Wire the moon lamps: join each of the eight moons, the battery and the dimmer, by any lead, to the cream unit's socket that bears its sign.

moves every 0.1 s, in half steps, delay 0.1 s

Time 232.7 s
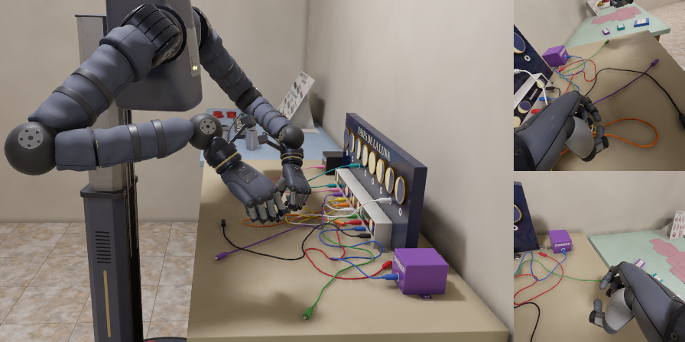C517 R506599494524594524571500429010t517529607i518565607m507543574r490540566l479539559e400558473 L518629579467594489456495590001t517466607i519444608m507457574r490460566l478461559e495568680

L490528495504504502500t500497500i500505500
L496526498t500497499i500503499
L499520499t500497499
L500514500t500496500i501504498
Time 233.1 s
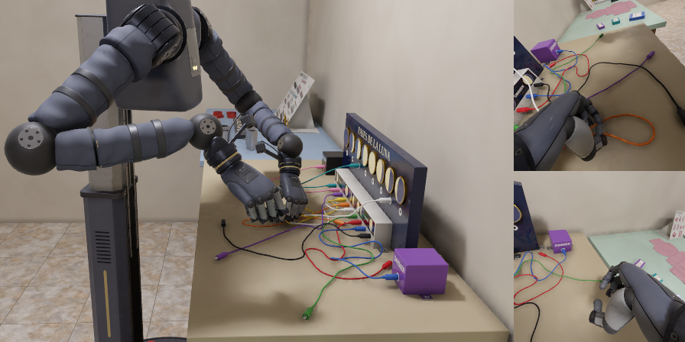C517 R506599494524594524571500429010t517529607i518565607m507543574r490540566l479539559e400558473 L516636579466594492459493591000t517462606i519448608m507457574r490460566l478461559e495570677

L501510501t500496500
Lt500496500
Lt500495500
hold
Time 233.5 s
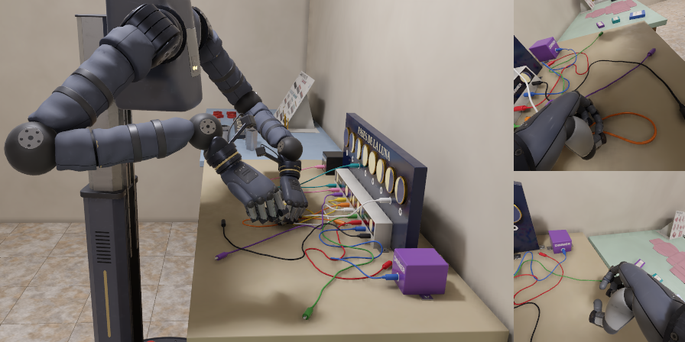C517 R506599494524594524571500429010t517529607i518565607m507543574r490540566l479539559e400558473 L516637579466594492459493591000t517460607i520450608m507457574r490460566l478461559e494571676

Lt500494499
Lt500494499
L500502500t501493498
L500504500t501496497
Lt502493495i501506496m500500498r500500498l501499499
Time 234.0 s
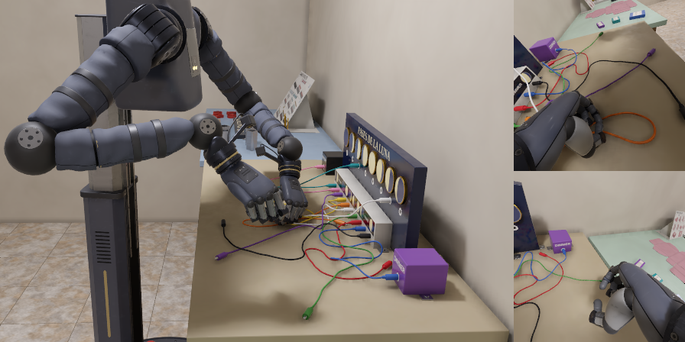C517 R506599495524594524571500429010t517529607i518565607m507543574r490540566l479539559e400558473 L516637579466594491459493591000t517459608i519449609m507457574r490460566l478461559e494571676

L499504499t502490493i502509494m500500497r500500497l501499497
L489504494500502500500m500500497
L478504491m500500497r500500497l501500497
L466504488500504500500m500500497r500500497
L459504486501506501500m500500497l500500498
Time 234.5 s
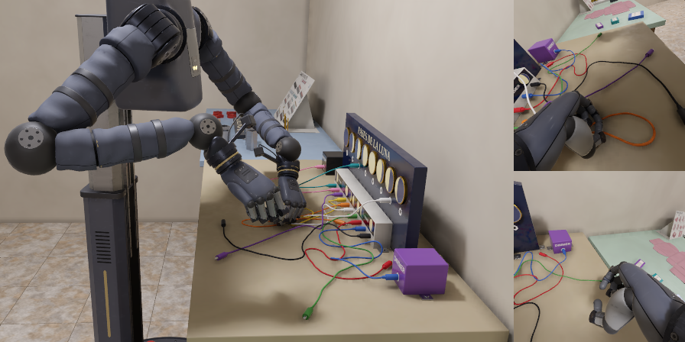C517 R506599495524594524571500429010t517529607i518565607m507543574r490540566l479539559e400558473 L514637578466594491459494591000t517458607i519449608m507457570r490460563l479460556e494572676

L457504483501506501500m500500497r500500497l500500498
L457504483500506500500m500500497l500499498
L455506484500506500500m500500497r500499497l500499498
L455506484501506501500m500500497l500499498
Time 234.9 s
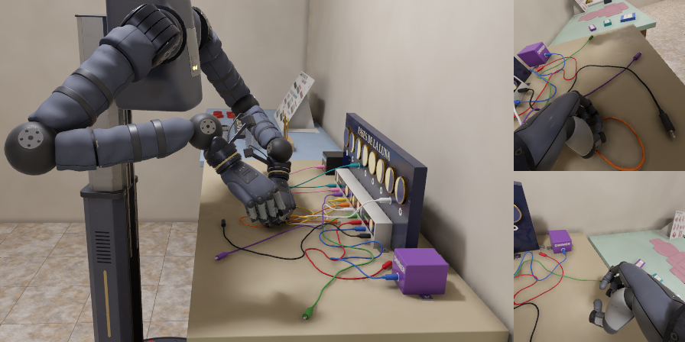C517 R506599494524594524571500429010t517529607i518565607m507543574r490540566l479539559e400558473 L507637575466594493463494593000t517458607i519449608m507456567r490460559l479460553e492574675

L457504486501508501500m500499498r500499498
L454506486m500499498r500499499l500499499
L454506486500506500500r500499499
L452504487500508500500m500499499r500499499
